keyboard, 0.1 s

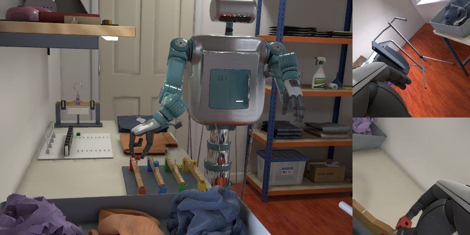R -121 424 1320, -16 99 -3, -96 -17 -21, 8, tips 15 30 124, 16 61 125, 6 45 65. L 448 282 1444, 0 100 0, -15 0 99, 96, tips 15 12 123, 21 -106 124, 4 -106 125. Base. Camera 548, 1 21 98, 100 -4 0

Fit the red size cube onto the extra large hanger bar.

R> f1 l1 x8 thumb 1 1 0
